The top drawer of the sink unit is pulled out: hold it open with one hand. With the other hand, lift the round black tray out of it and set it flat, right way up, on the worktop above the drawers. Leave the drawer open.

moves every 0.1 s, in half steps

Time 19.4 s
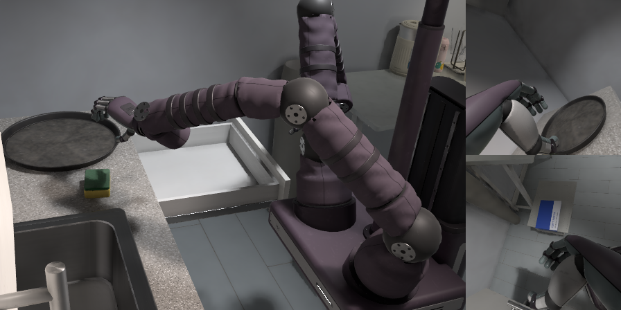C530 R570725683426558532566571524055t515507639i521577640m504577640r487578636l473580620e561599623 L431672584448572545555569453055t515493640i521423640m504423640r487423636l472420620e540611500

hold
hold
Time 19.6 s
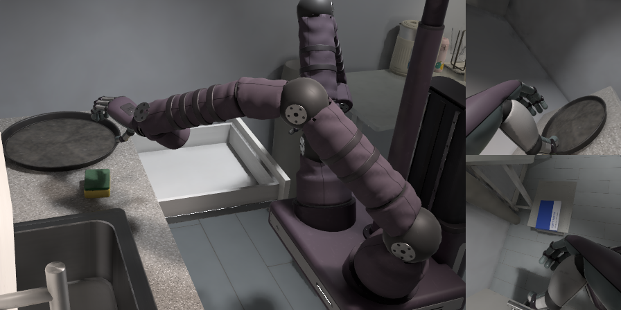C530 R570725683426558532566571524055t515507639i521577640m504577640r487578636l473580620e561599623 L431672584448572546555569453055t515493640i521423640m504423640r487423636l472420620e540611500

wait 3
R502498501
hold
hold
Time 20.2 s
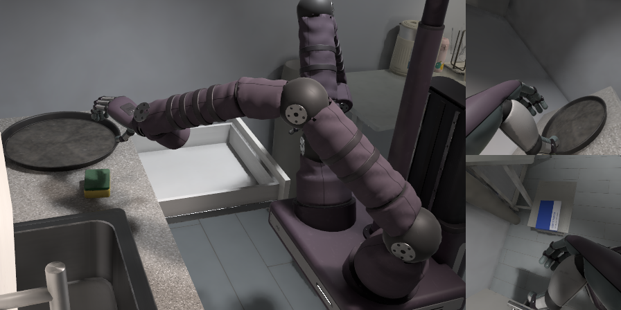C530 R570725683426558532566571524055t515507639i521577640m504577640r487578636l473580620e561599623 L431672584448572546555569453055t515493640i521423640m504423640r487423636l472420620e540611500

hold
hold
